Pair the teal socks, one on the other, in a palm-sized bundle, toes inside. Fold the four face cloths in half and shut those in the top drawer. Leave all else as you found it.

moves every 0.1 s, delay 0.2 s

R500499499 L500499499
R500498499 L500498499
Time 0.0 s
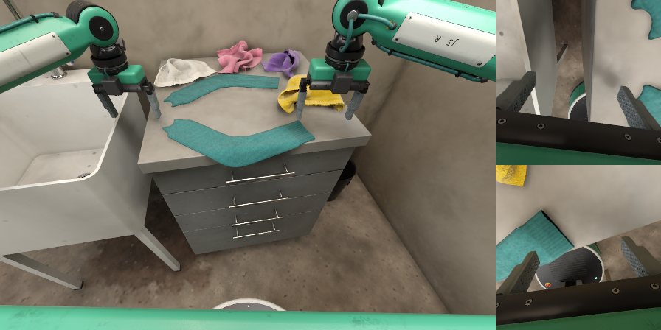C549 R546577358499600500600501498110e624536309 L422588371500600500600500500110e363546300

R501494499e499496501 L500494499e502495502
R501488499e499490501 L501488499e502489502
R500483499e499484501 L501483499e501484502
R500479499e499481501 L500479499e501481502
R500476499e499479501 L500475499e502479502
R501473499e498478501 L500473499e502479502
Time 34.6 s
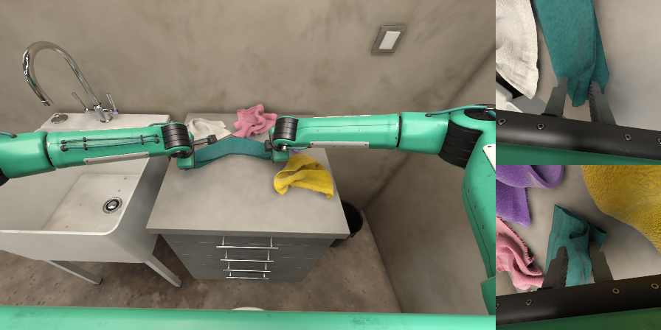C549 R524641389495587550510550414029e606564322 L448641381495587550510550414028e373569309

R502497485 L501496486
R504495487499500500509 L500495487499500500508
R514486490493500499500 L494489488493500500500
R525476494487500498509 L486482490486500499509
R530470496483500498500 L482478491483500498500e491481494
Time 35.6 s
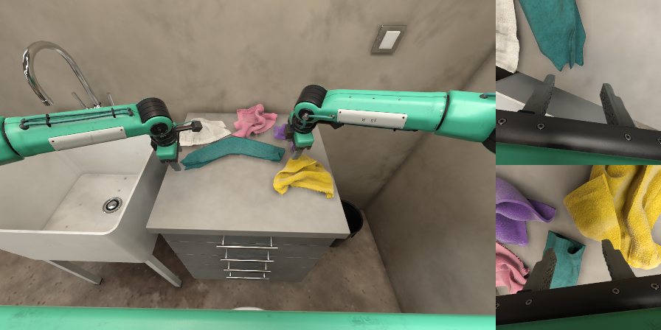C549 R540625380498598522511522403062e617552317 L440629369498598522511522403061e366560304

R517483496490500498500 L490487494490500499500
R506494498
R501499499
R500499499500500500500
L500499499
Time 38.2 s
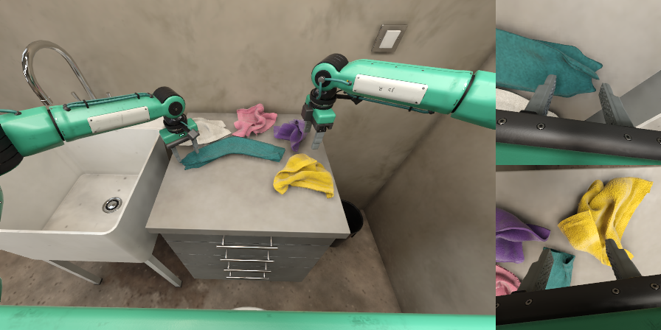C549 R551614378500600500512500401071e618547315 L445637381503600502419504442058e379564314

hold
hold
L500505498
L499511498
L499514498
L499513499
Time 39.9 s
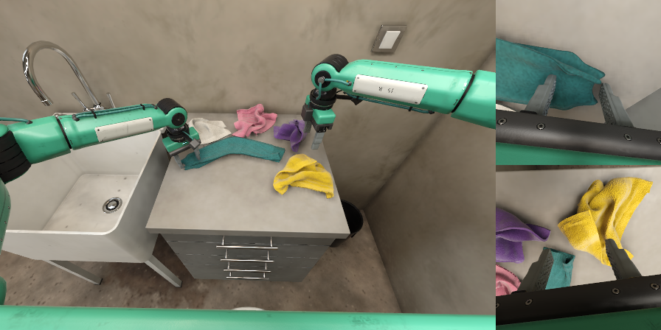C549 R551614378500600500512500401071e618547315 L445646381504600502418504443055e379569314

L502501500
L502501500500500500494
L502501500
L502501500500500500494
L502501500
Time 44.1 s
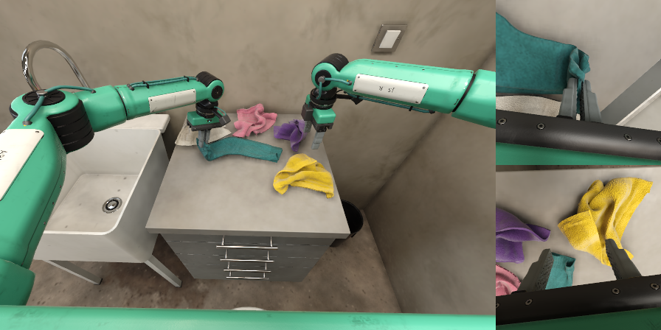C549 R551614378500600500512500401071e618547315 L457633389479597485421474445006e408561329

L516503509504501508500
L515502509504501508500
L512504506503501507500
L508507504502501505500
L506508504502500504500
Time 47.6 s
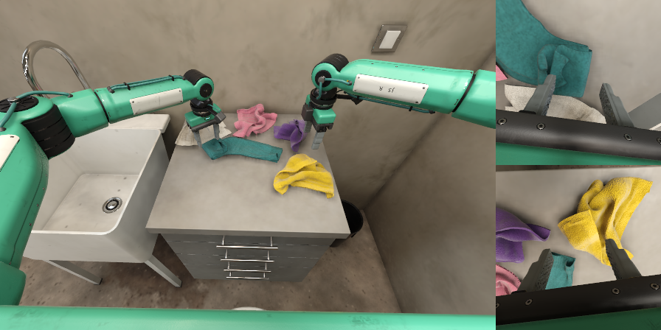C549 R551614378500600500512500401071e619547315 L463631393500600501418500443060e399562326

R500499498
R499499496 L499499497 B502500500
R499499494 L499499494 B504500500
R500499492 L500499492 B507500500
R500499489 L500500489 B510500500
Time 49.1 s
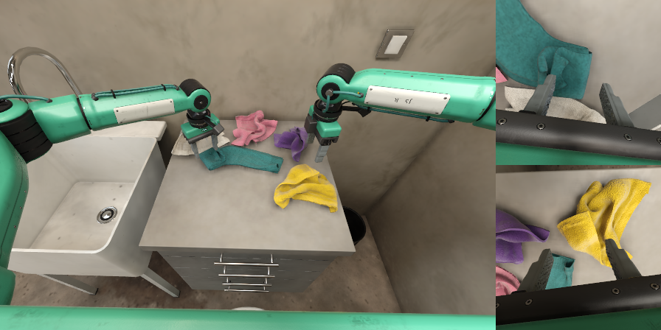C549 R550614364500600500512500401071e625546309 L462632379500600500418500443060e390562321

hold
hold
hold
hold
L500501500500500500495
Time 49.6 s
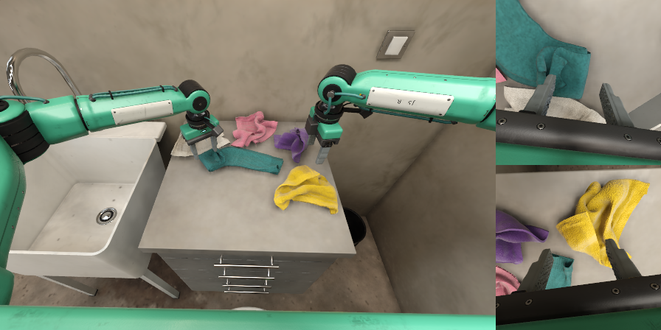C549 R551614363500600500512500401071e626546309 L462631378500600500418500443060e389562321

L498508500501500498500
L497516501502501497496
L496520501503501496500
L497519502503500496500
L498514501
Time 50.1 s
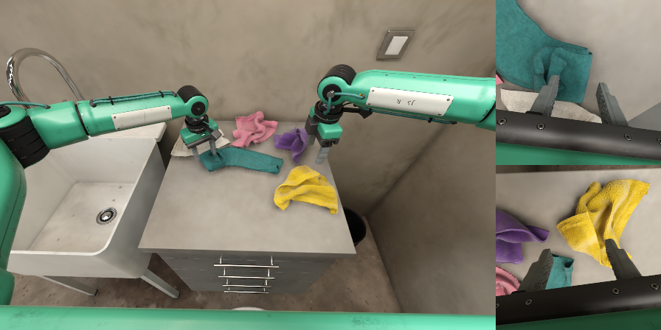C549 R551614363500600500512500401071e625546309 L462637379503600502418504444050e388564321

L499509500
L500508499
L500508498
L500507499
L500507499
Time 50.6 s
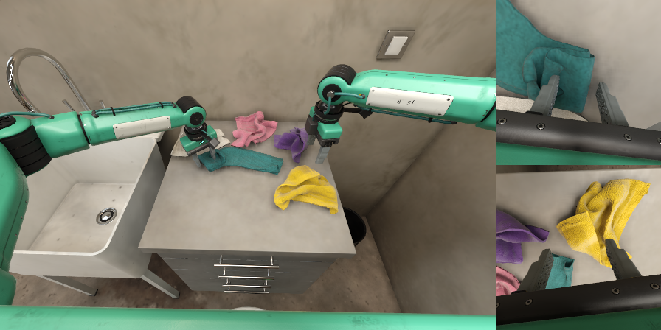C549 R551614363500600500512500401071e625546309 L461644379506600504418507443050e387569319

hold
R500499499
hold
hold
hold
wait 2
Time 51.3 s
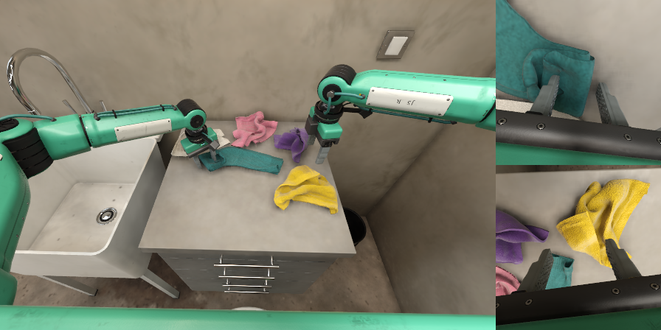C549 R551614363500600500512500401071e625546310 L461645380506600505418508443050e387570319

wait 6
L500503499499501500494
L501503499
L501503499499500501493
L501503499
L501504499500500501494
L501504500
L501504500499500501494
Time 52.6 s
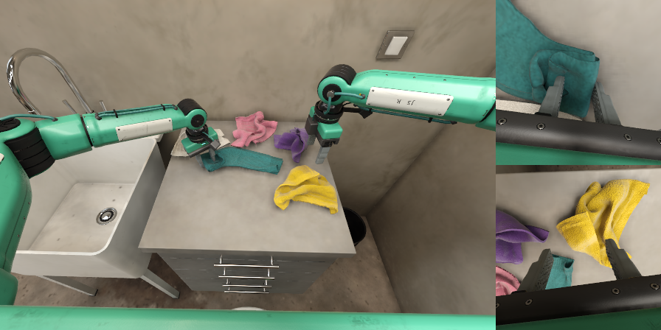C549 R551614363500600500512500401071e625546310 L462645380507600504418508444037e387570320

L501504500
L501504500499500501493
L502504500
L501505499499500501494
L502505500
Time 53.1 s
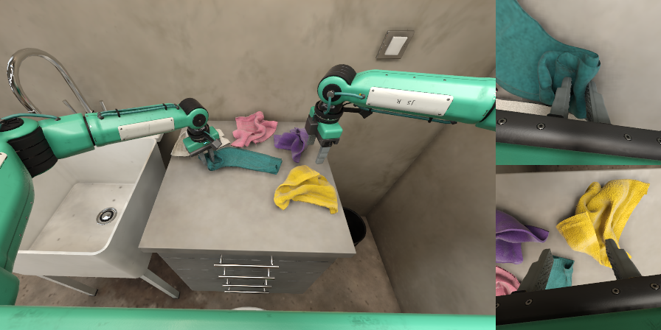C549 R551614363500600500512500401071e625546310 L463645381506600505418508444019e389570321

L501505500500500500494
L501505500
L501505500
L502505500499500501500
L502505500
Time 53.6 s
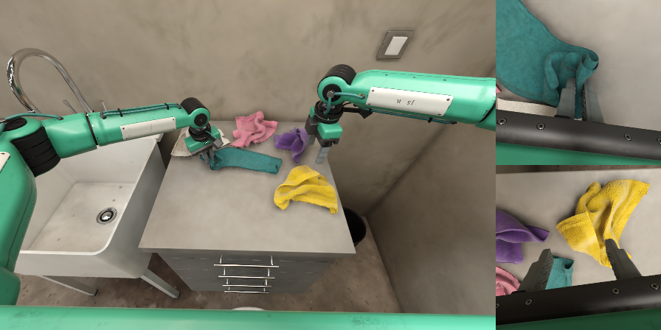C549 R551614363500600500512500401071e625546310 L464645382507600505418508444009e389570321

hold
hold
hold
L502500500499502501500e507497504
L504494501498504502500
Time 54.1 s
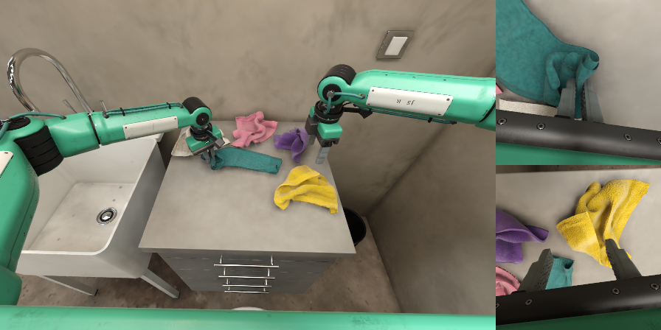C549 R551614363500600500512500401071e625546310 L464645382506600504418507444009e391570322

L506490502498504503500
L505487502498504503500
L504486502499504503500
L505486502499505503500
L508485502498508504500
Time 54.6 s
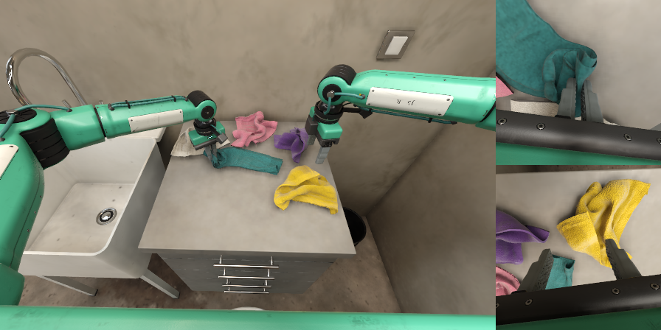C549 R551614363500600500512500401071e625546309 L466641383502600501414502449008e394567323

L512484502498511506500
L514484502499512507500
L514484503499513507500
L515487502498514508500
L517491501498514509500
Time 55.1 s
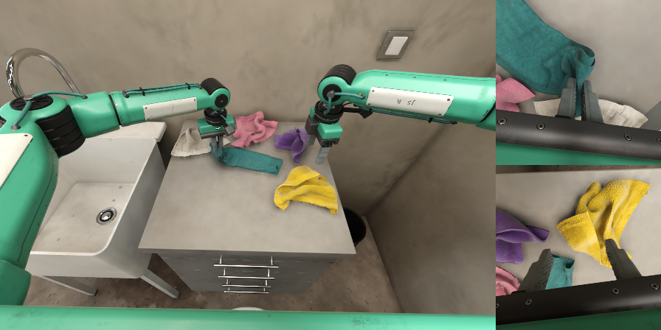C549 R551614363500600500512500401071e625546309 L472633385492600499407492465008e403563327

L519493501498515509500e536491509
L517494500498514508500
L510495500499508505500
L503498499500503502500
hold
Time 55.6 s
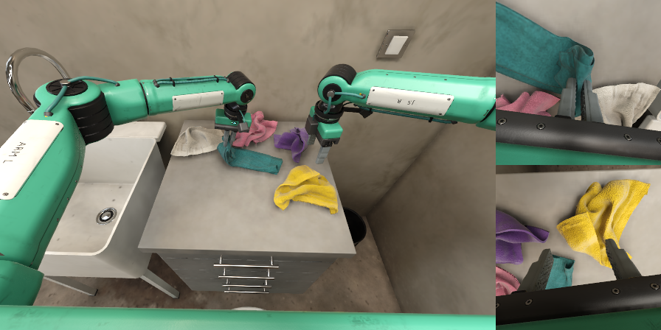C549 R551614363500600500512500401071e625546309 L481629386477597499403477491008e419558332

hold
hold
hold
hold
hold
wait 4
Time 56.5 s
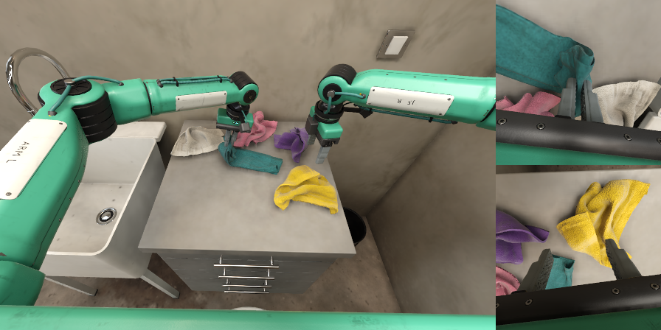C549 R551614363500600500512500401071e625546309 L482629386476597499403476492008e421557332

R503499499500492500497 L503501498500503502500
R507500500500484500500 L507502497500506504500
R509500500500482500496 L510503496500507504500
R510499500500482500495 L510502497501507504500
R509499500500481500500 L509503497501507505500
R508499500500481500500 L508502497501507505500
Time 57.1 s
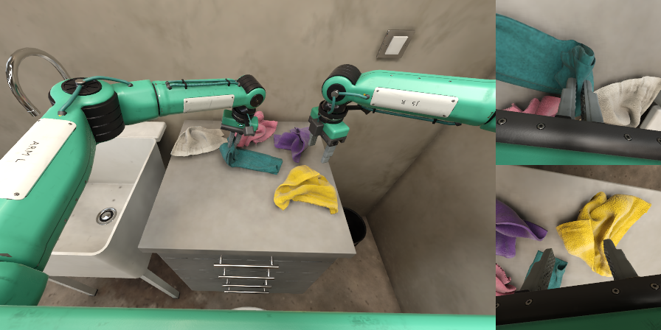C549 R554614363500600500533500406062e627547308 L485630385471596501404471500008e424557333

R508500501500482500500 L509502496500507505500
R508500501500482500497 L509503496500506504500
R506500500500483499500 L508505497501506504500
R503501499500484499500e499499501 L505506497501505504500
R502501499500485500500 L505506497500504503500
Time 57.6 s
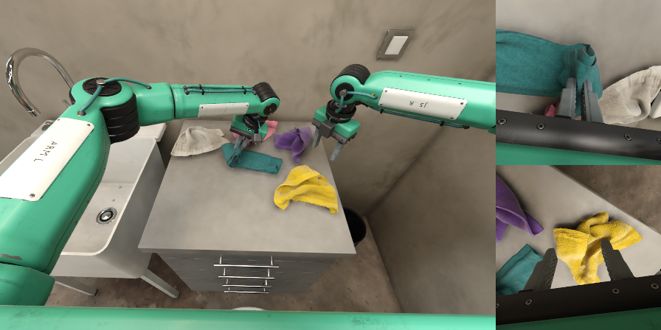C549 R559614364499600500563500423060e630548306 L490632384463593506408463511008e432558334

R502501500500485500500 L505506497500504503500
R502502500500485500500 L505506497501504504500
R502501500500485500497 L505506497501504504500
R503501500500485500500 L505506497501504504500
R503501500500485500500 L505506497501504503500
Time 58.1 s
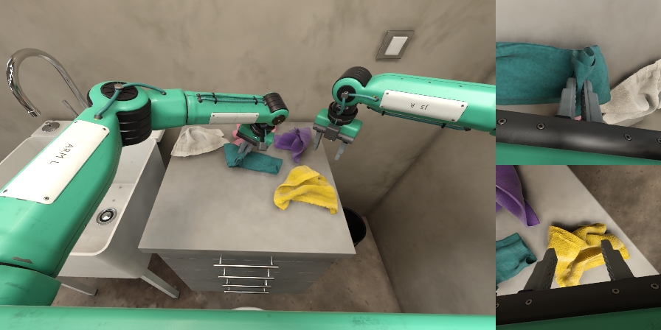C549 R560616365500600500583500444060e630549305 L494636383457590510412456518008e438560334

R502501500500485500500 L505507497500504503500
R502501500500486500500 L504506498500504503500
R501500500500491500500 L502503498
hold
hold
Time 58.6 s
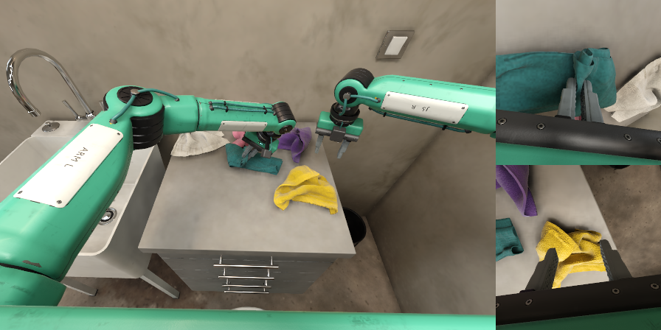C549 R562617365500600500595500468057e631550304 L497640382453587514416451524008e444562333

hold
L499499499
L499499499500500501500
R499499498
R498499498
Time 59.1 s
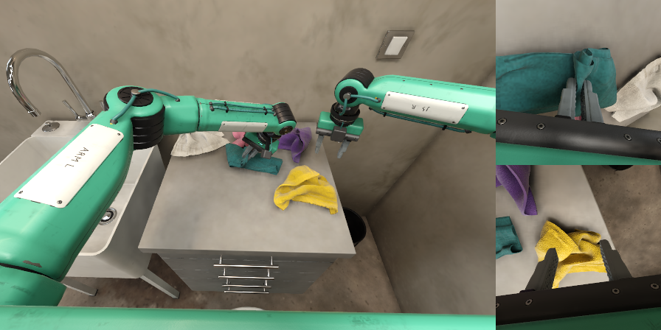C549 R562617365499600500595500469057e631550304 L497640382452587514416450524008e444562333

hold
hold
hold
L501499498500500499505
L503498498500500499511
L503498498
